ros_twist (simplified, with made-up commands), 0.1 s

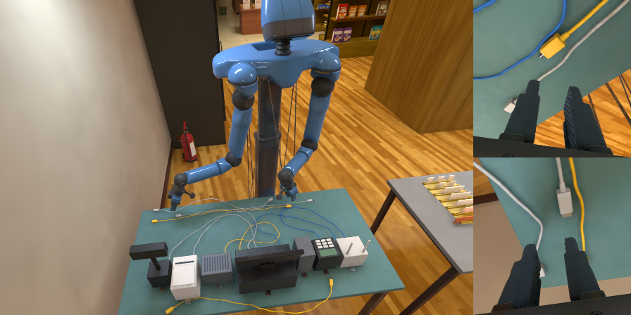R 159 -681 73, -6 -37 -93, 99 -14 -1, 28. L 290 6 72, -10 30 -95, -93 -37 -2, 28. Base. Camera 1146 -498 1195, -75 16 -64, 25 97 -5

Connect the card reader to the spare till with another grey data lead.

right_twist: {linear: {x: 0.004, y: -0.005, z: 0.002}, angular: {x: 0.00, y: 0.00, z: 0.00}}
right_gripper: {position: 0.028}
left_twist: {linear: {x: 0.000, y: 0.000, z: 0.000}, angular: {x: 0.00, y: 0.00, z: 0.00}}
left_gripper: {position: 0.028}
cmd_vel: {linear: {x: -0.041, y: -0.081}, angular: {z: 0.00}}
